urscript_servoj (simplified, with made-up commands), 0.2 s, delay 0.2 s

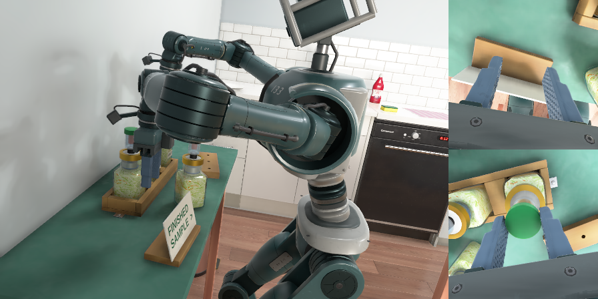R joints 113 44 -99 104 -79 89 -121, 469 -188 224, 14 0 -99, -1 -100 0, 37. L joints 111 53 -105 122 -79 85 -113, 374 198 153, 0 0 -100, -1 -100 0, 47. Torso joints 362. Base. Camera 145 935 485, 9 -95 -31, -98 -13 11
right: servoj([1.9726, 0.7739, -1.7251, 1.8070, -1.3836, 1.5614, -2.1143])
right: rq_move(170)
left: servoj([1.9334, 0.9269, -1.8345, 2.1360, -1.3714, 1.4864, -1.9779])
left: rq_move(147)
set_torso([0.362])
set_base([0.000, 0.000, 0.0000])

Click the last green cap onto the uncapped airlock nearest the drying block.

right: servoj([1.9668, 0.7746, -1.7267, 1.8088, -1.3888, 1.5566, -2.1131])
right: rq_move(193)
left: servoj([1.9319, 0.9266, -1.8358, 2.1360, -1.3737, 1.4846, -1.9776])
set_base([0.000, 0.000, -0.0002])
